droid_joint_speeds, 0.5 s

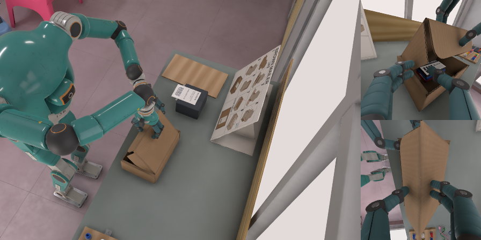R joints 123 38 -92 84 108 -79 69, 516 -3 167, 6 0 -100, 100 -1 6, 42, tips 0 -33 145, 12 27 146, -12 26 146. L joints 28 54 -28 126 25 -23 125, 500 102 100, 71 -67 -20, -65 -74 14, 27, tips 0 22 145, 12 -21 147, -12 -22 146. Torso joints 443. Base. Camera 813 -632 1358, -14 52 -84, 93 36 6

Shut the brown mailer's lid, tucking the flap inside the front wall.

[0.00, 0.00, 0.00, 0.00, 0.00, 0.00, 0.00, 0.79, 0.000, 0.000, 0.000, 0.000, 0.000, 0.000, 0.000, 0.000, 0.000, 0.95, 0.92, -1.11, -0.24, 0.45, 0.85, -0.04, 0.79, 0.000, 0.000, 0.000, 0.000, 0.000, 0.000, 0.000, 0.000, 0.000, 0.000, 0.000, 0.000, 0.000]
